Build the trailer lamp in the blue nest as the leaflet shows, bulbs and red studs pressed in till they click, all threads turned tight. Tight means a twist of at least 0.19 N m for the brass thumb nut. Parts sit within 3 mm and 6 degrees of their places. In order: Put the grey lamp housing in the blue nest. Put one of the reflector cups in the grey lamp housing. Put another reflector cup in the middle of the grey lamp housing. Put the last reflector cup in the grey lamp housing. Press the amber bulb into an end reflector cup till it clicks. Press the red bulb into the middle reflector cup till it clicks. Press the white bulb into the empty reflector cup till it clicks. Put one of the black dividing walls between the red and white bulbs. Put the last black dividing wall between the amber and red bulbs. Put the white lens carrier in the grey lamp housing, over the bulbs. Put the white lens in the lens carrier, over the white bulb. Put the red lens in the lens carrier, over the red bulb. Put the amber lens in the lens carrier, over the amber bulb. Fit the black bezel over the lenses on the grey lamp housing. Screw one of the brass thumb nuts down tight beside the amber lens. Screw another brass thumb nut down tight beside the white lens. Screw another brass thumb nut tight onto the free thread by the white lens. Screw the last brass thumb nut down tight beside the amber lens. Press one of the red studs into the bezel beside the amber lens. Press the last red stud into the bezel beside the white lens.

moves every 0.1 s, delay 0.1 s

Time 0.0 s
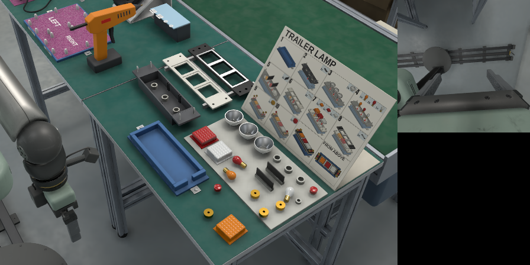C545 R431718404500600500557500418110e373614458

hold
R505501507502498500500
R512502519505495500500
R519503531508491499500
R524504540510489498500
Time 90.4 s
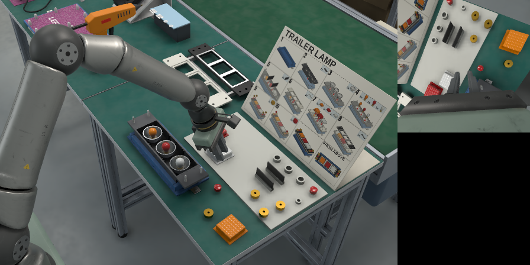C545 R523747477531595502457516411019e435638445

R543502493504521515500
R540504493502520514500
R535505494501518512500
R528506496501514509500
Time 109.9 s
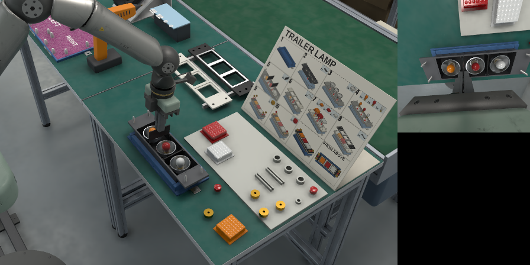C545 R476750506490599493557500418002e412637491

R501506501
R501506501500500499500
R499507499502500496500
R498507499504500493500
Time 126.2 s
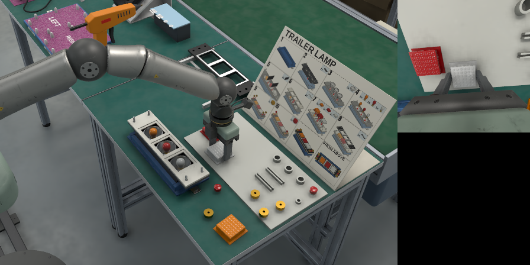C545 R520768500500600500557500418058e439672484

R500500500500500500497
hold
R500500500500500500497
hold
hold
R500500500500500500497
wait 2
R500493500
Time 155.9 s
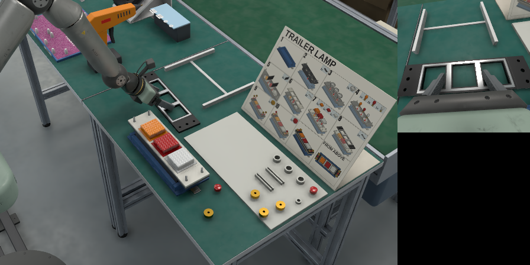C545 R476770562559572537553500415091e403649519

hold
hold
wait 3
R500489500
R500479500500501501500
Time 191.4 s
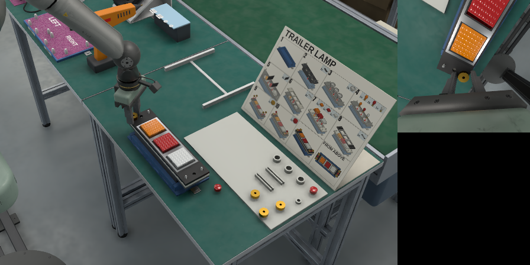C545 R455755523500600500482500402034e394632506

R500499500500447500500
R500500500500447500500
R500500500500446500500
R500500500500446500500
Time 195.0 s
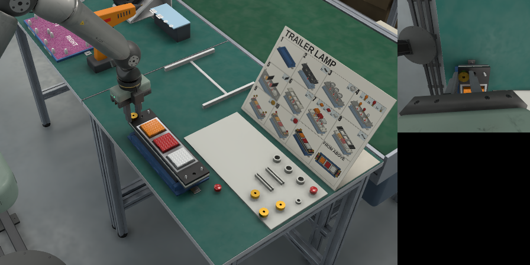C545 R455755523500600500584500554025e405630487

R500500500500554500500
R500500500500554500500
R500500500500554500500
R500500500500554500500
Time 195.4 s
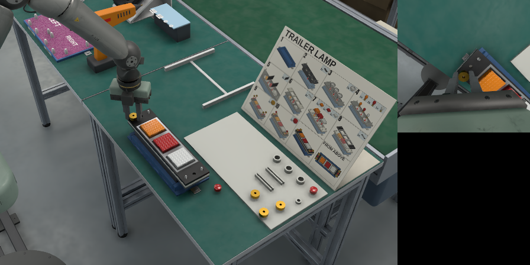C545 R455755523500600500593500463025e400630496

R500500500500553500500
R500500500499553500500e489503519
R500500500499554500500
R500501500500554500500
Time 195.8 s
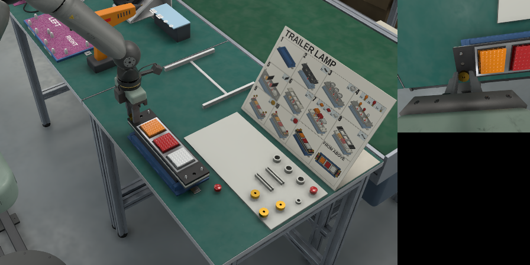C545 R455755523500600500536500407025e395631503

R500501500500554500500
R500501500500554500500
R500501500500554500500
R500501499500554500500
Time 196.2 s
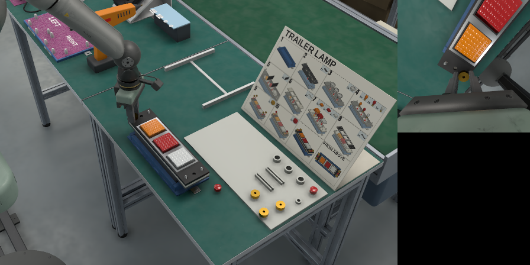C545 R455755523500600500454500411025e391633510

R500501499499554500500e488509520
R500501500499553500500
R500501500500553500500
R500501500500554500500
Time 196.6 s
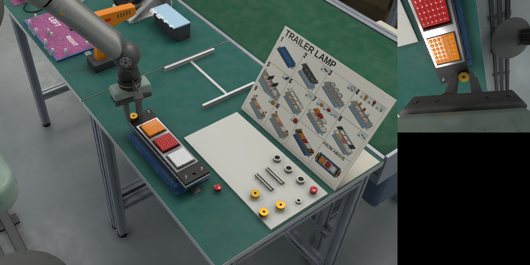C545 R455755523500600500407500464025e388636517

R500501500500550500510
R500501500500531500509
hold
R500500499499501500500
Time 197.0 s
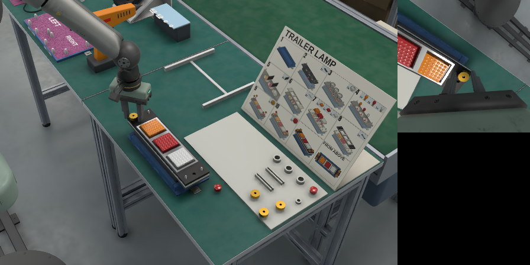C545 R455755523500600500405500531034e384640523

R500500500499496500500
R500500500500478500500
R500499500500459500500e506492488
R500499500500452500500
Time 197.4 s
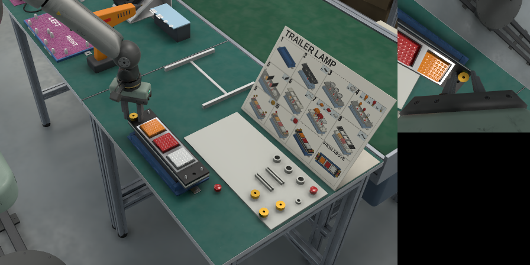C545 R455755523500600500400500510034e386638520

R500500501500450500500
R500500499500450500500
R500500500500450500500
R500500500500450501500
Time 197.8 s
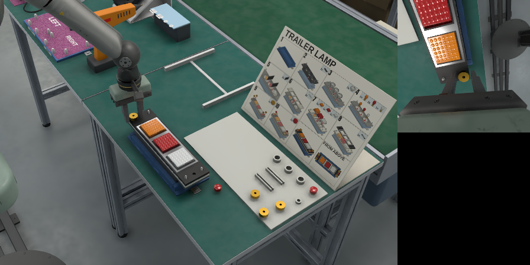C545 R455755523500600500422500437034e390634513

R500500500500450501500
R500500500500451500500
R500499500500450500500
R500500500500450500500e508496487
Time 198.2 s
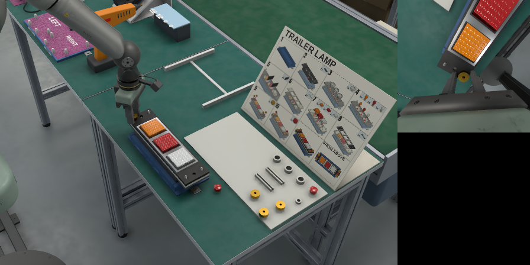C545 R455755523500600500478500402034e393633507

R500500500500450500500
R500500500500450500500
R500500500500451500500
R500500500500451501500
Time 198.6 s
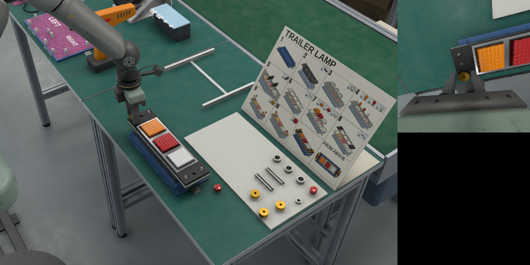C545 R455755523500600500554500416034e397631501

R500500500500450501500
R500500500500450500500
R500499500500450500500
R500499500500450500500
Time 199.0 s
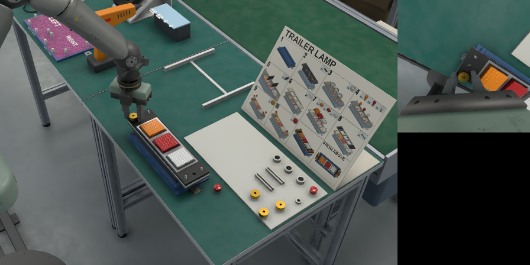C545 R455755523500600500599500487034e402630492

R500500500500450500500e506500489
R500500500500450500500
R500500500500451500500
R500500499500451500500
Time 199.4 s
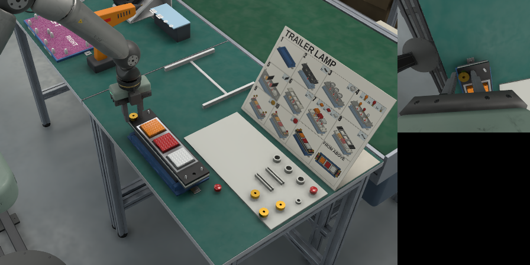C545 R455755523500600500585500552034e404630488

R500500500500454500500
R500500500500471500500
hold
hold
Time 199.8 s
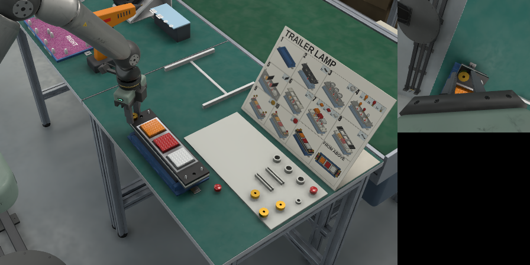C545 R455755523500600500538500592034e407631483

R500500500500500501486
hold
hold
hold
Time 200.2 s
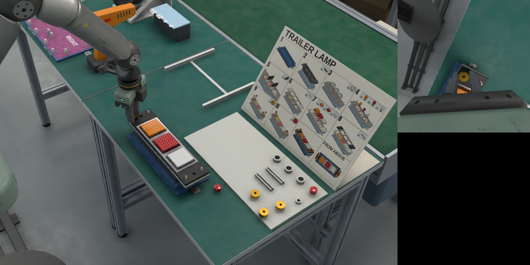C545 R455755523500600500537501593025e408631483

hold
R500500500500501499494
hold
R500500500500500500500
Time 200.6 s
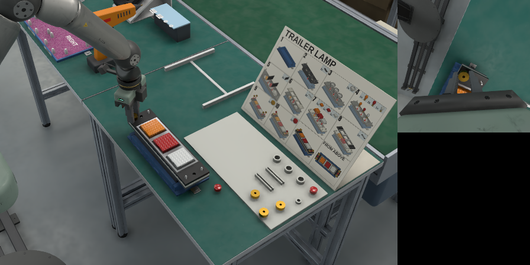C545 R455755523500600499538500592025e407631483

hold
hold
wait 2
R500501500501521500500
R500501500501543500500
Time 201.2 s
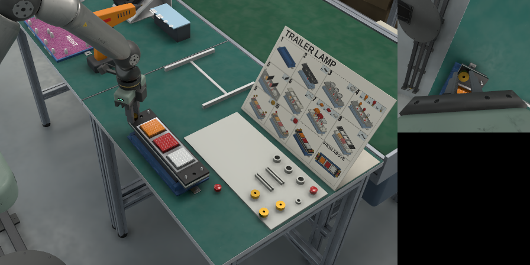C545 R455755523500600500550500587025e407631484

R500501500500549500500
R500501500500549500500
R500501500500550500500
R500501500500550500500
